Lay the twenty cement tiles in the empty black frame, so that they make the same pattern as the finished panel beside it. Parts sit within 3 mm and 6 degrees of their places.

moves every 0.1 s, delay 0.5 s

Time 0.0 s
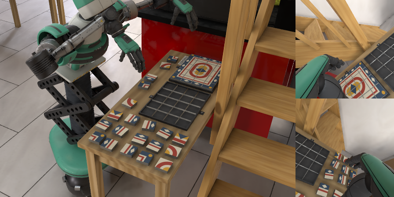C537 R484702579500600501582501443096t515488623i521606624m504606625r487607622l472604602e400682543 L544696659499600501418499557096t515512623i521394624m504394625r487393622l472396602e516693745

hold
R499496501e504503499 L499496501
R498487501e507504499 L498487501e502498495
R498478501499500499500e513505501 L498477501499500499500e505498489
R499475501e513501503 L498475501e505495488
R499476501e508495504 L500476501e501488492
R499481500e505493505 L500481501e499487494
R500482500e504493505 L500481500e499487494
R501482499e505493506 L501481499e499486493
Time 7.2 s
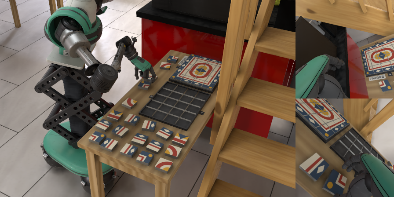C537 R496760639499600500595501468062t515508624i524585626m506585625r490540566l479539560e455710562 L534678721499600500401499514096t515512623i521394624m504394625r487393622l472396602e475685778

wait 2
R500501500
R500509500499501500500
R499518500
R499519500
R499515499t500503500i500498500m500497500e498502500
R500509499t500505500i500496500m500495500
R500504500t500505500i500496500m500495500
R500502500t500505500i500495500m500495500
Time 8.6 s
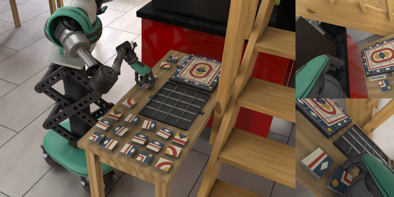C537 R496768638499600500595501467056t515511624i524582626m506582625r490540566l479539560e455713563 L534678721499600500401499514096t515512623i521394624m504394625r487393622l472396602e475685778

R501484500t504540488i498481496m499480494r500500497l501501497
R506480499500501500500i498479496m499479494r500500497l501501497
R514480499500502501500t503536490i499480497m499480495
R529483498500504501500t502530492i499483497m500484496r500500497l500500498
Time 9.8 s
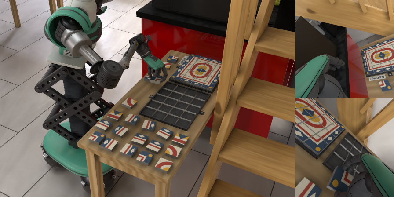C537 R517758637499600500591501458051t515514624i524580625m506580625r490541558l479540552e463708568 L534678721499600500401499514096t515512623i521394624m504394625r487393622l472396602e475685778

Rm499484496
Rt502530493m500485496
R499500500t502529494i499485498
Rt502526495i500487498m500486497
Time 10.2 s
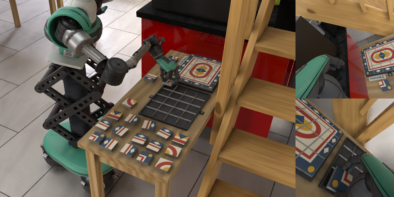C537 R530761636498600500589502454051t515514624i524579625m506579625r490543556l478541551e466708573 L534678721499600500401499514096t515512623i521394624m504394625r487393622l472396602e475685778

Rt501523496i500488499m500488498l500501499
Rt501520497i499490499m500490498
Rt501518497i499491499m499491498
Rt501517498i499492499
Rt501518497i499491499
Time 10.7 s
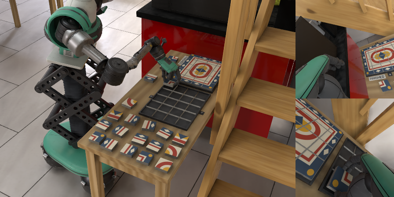C537 R530761636499600500588501453050t515514624i524579625m506579625r490543556l478541551e466709573 L534678721499600500401499514096t515512623i521394624m504394625r487393622l472396602e475685778

Rt502524496i499488499m500488497
R500502500499500500500t502527495i499487498m500487497
R501504500498500500500t502528494i499486498m500486496
R500508500498500500500
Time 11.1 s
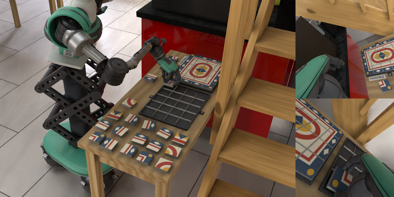C537 R530761636499600500588501453051t515514624i524579626m506580626r490543556l478542551e466709573 L534678721499600500401499514096t515512623i521394624m504394625r487393622l472396602e475685778

R500509500i499487498
R500510500t502527495m500487497
R500507500
R500504500t501525495i499488498m500488497
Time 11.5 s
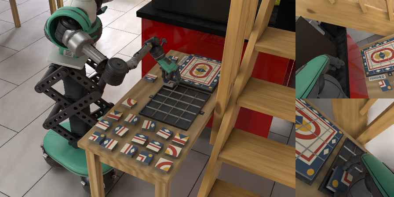C537 R530762636499600499588500453051t515514624i523579626m506579625r490543556l478542551e466709573 L534678721499600500401499514096t515512623i521394624m504394625r487393622l472396602e475685778

Rt501523496i499489499
Rt501522497i499490499m500489498
Rt501521497m500490498
Rt501516498i500493499m500492498
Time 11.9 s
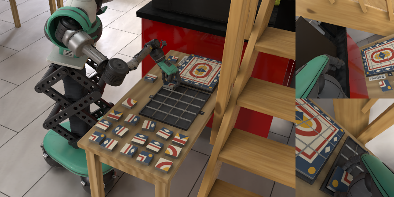C537 R530766636499600498588500453051t516514624i523579626m506579625r490543556l478542551e466710574 L534678721499600500401499514096t515512623i521394624m504394625r487393622l472396602e475685778

R499500500t500505500i500497500m500497500
R499501500t500499500i500501500m500501500
Rt500499500
R500499500t500499500i500502500m500502500
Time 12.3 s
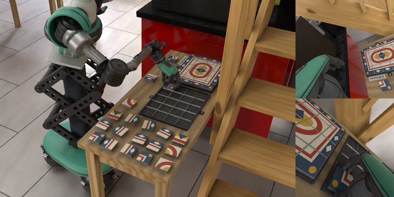C537 R530767636499600498588500453051t515513625i523579626m507579625r490543556l478542551e466711574 L534678721499600500401499514096t515512623i521394624m504394625r487393622l472396602e475685778

R500491500t500498500i500502500m500502500
R499483501t500494500i500505500m500505500r500499501l500499501
R493479506t500496500r500498504l501497503
R484482513t500498500m500502500r500499504l501498505e504495502
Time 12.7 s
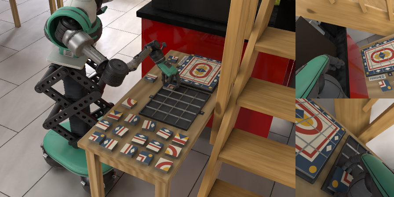C537 R530767636499600498588500453054t515512625i524581626m507581626r490543556l478542551e466711574 L534678721499600500401499514096t515512623i521394624m504394625r487393622l472396602e475685778

R468491525501500500500r500499507l500499503e504501507
R455501535t500501500l500501504e504510513
R453506538501500500500r500499505l500499504e504515518
R459507533501500500500l501499504e504515519
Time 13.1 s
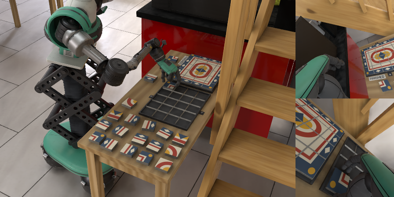C537 R528761638499600498588500453064t515507625i524585626m507586626r490541558l478540553e467709574 L534678721499600500401499514096t515512623i521394624m504394625r487393622l472396602e475685778

R471507523e503511515
R481508514
R492505507
hold
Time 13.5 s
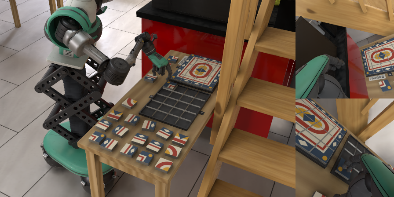C537 R511761651500600499588500453063t515508625i524586626m507585626r490540565l478539558e468712578 L534678721499600500401499514096t515512623i521394624m504394625r487393622l472396602e475685778

hold
hold
R500503499
R499507499501500500500
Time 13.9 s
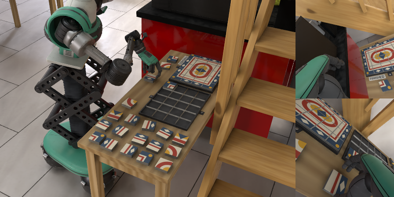C537 R504763656499600500588500453063t515508625i524586626m507585626r490540566l479539559e469716583 L534678721499600500401499514096t515512623i521394624m504394625r487393622l472396602e475685778

R499510500
R500511500t500501500i500499500m500497500
R500508500t500507500i500493500m500495500
R500505500t500509500i500491500m500495500
Rt500503500i500496500m500494500
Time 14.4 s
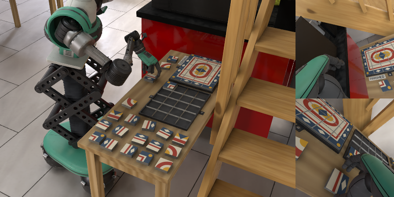C537 R504765656499600500588501453063t515508625i524586626m507585626r490540566l479539559e468716583 L534678721499600500401499514096t515512623i521394624m504394625r487393622l472396602e475685778

Rt500505499i500498499m500496499
Rt501521496i499490498m499490497r500500498l500501498
R499498500t503536491i498482497m499483495r500500497l500500497
R499490500t504540488i498480496m499481494
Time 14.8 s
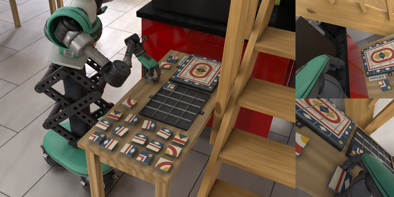C537 R504768656499600501588501453054t515512625i524581626m507581626r490540566l479539559e467718583 L534678721499600500401499514096t515512623i521394624m504394625r487393622l472396602e475685778

R500483499t504541488i498478496m500478494r500500497l501500498
R501480492t503538489i499479496m500480494r500500497l501501498
R502481482t502534491i499481497m500482495l501501498
R504483465t502528494i499486498m499486497r500500497l500500498e488484468
R507485450t501520497i499490499m499489498l500500498e479479457
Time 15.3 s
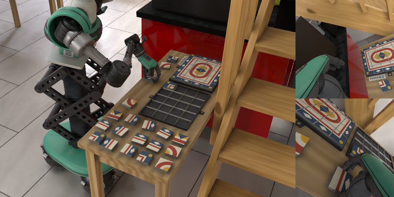C537 R504767656499600501588501453050t515515624i523580625m506580625r491540563l479539557e468717583 L534678721499600500401499514096t515512623i521394624m504394625r487393622l472396602e475685778

R507490440t501515498i499492499m499492498r499500497l500500498e469479451
R507496437t500511499i499494500m500493499r499501498l500501498e462480453
R507499437t500510499i499495500m500494499e458480457
R508499437t501515498i499493499m500492498l500501499e457479463
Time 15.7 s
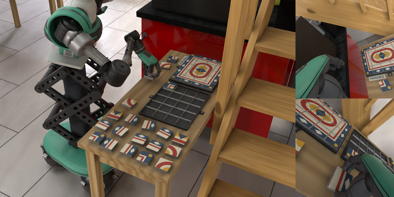C537 R505759649499600501588501453050t515514624i524579625m507579625r491540560l479540554e466713576 L534678721499600500401499514096t515512623i521394624m504394625r487393622l472396602e475685778

R507499437t502523496i499489498m499489497r500502499e456479469
R507500437499500500500t502531493i499485497m499485496e457479474
R507501437t502532492
R507502439t502532493i499485498m500485496r500501499
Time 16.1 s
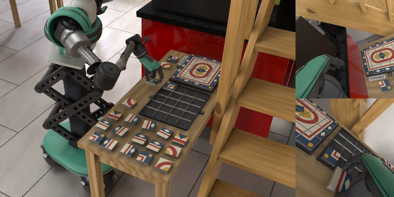C537 R509757624499600501588501453052t515513625i524579626m507579626r490541558l479541552e452705557 L534678721499600500401499514096t515512623i521394624m504394625r487393622l472396602e475685778

R506504446t502530494
R505506454t502528494i499486498m500486497
R504506468t501524495i499488498m500488497
R503506480t501521497i499490499m500490498
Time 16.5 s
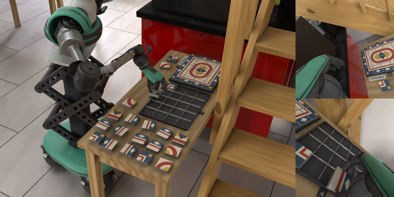C537 R512758598499600500589501453050t515514624i524579625m506579625r490542557l478541551e435697545 L534678721499600500401499514096t515512623i521394624m504394625r487393622l472396602e475685778

R501504491t501519497i499491499m499491498
Rt501518497
Rt501517497i499492499
Rt501520497i499490499m500490498
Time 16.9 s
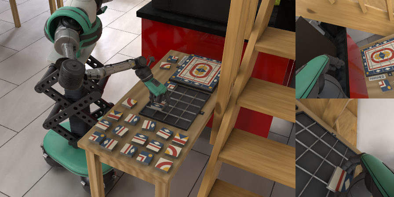C537 R515760579499600500588501453051t515513624i524579625m507579625r490543556l478541551e425692542 L534678721499600500401499514096t515512623i521394624m504394625r487393622l472396602e475685778

Rt502524496i499488498m500488497l500501500
Rt502528495i499487498m500487497
Ri499486498
Ri499487498
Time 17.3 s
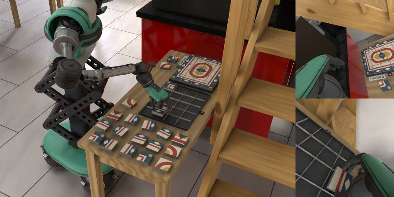C537 R515761577499600500588501453051t515513624i523579625m506579625r490543556l478541551e424692542 L534678721499600500401499514096t515512623i521394624m504394625r487393622l472396602e475685778

Rt502526495
hold
Rt501524495i499488498m500488497
R500502500501499500500
R501505501502499499500
R500509500t502523496
R500510500i499489498
R500510500m499489497
R500508500i499489499
R500504500t501523496
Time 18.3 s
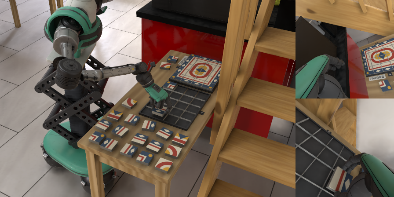C537 R516762577500600502589501454051t515513624i523579625m507579625r490543556l478542551e424693542 L534678721499600500401499514096t515512623i521394624m504394625r487393622l472396602e475685778

Rt501524496
hold
hold
R499500500t501512499i500494500m500494499
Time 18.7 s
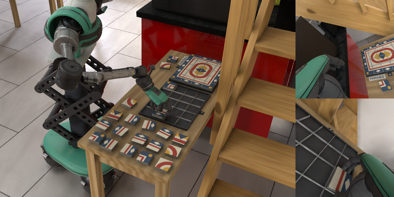C537 R516766577500600502589501454051t515513624i523579625m506579625r490543556l478542551e424694542 L534678721499600500401499514096t515512623i521394624m504394625r487393622l472396602e475685778

R500501500t501500500i500499500m500499500
Rt500499500i500501500m500501500
R500499500t500499500i500502500m500502500
R499491500t500499500i500503500m500503500
R498483500t500498500i500503500m500503500
R494479499t500496500i500504500m500504500r500498503l501498502
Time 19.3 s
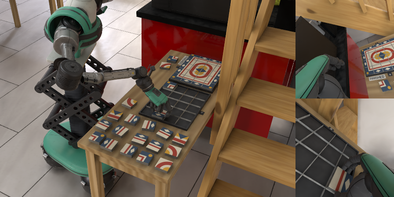C537 R516767577500600502589501454053t515511624i523579626m506579625r490543556l478542551e424694542 L534678721499600500401499514096t515512623i521394624m504394625r487393622l472396602e475685778

R486482497t500497500r500497504l500499503
R472488492499499501500t500499500r500498506l501498505
R460495489l500499504
R452501487
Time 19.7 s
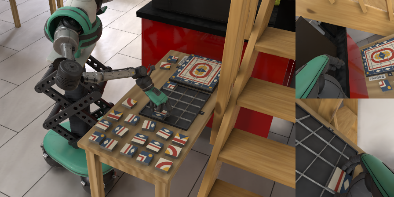C537 R515763577500600502589501454058t515510624i523583626m506583625r490543556l478542551e423693542 L534678721499600500401499514096t515512623i521394624m504394625r487393622l472396602e475685778

R451505487500499500500r500500502l500500502
R455507488r500500502
R463508490500499501500r500500502l500500502e466482506
R475508493r500500502
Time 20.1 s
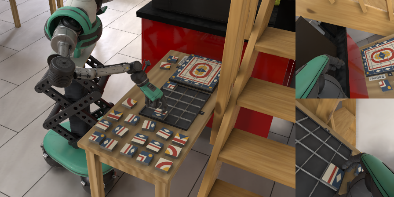C537 R505759574500600501589501455062t515508624i524585626m506585625r490540562l479540556e413687540 L534678721499600500401499514096t515512623i521394624m504394625r487393622l472396602e475685778

R485507496
R492505498l501500501
hold
Rl501499501
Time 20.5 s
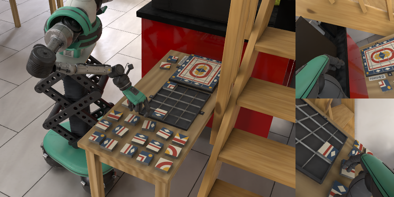C537 R486761569500600501590501456062t515508624i524585626m506585625r490540565l478540558e397677542 L534678721499600500401499514096t515512623i521394624m504394625r487393622l472396602e475685778

hold
R500500500
R500503500499500500500
R500508500
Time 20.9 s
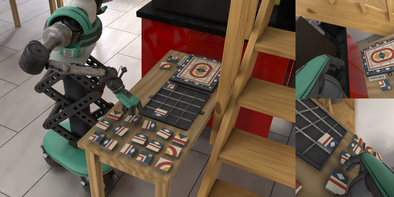C537 R483763568499600501590501456062t515508624i524585626m506585625r490540566l479539560e393676542 L534678721499600500401499514096t515512623i521394624m504394625r487393622l472396602e475685778

R500511500
R501511500t500503500i500499500m500497500
R500508499t500505500i500496500m500495500
R500505500t500505500m500495500
Rt500505500i500496500m500495500
Rt500499500i500496500m501500500
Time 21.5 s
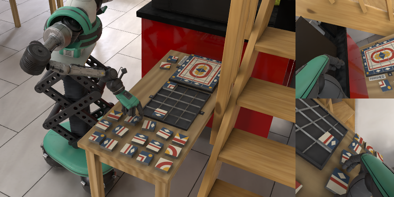C537 R483766568499600500590501456062t515508624i524585626m506585625r490540566l479539560e395677542 L534678721499600500401499514096t515512623i521394624m504394625r487393622l472396602e475685778

Rt500507499m500496499l500500499
R500498500t502524496i499490498m500489497r500500498l500500498
R499491500t503539490i499483497m499482495r500500497l501500497
R501483500t504541488i498480496m499480494r500500497
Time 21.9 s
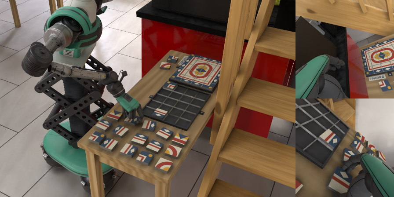C537 R483768568499600500590501456054t515512624i523581626m506581626r490540566l479539560e396678542 L534678721499600500401499514096t515512623i521394624m504394625r487393622l472396602e475685778

R507480503i498478496m499478494r500500497l501500497
R516481505t503538489i498480496m500479494r500500497
R532483509t502533492i499482497m500482496r500500497l500500497
R546486512t501527494i500486498m500486497r500500497
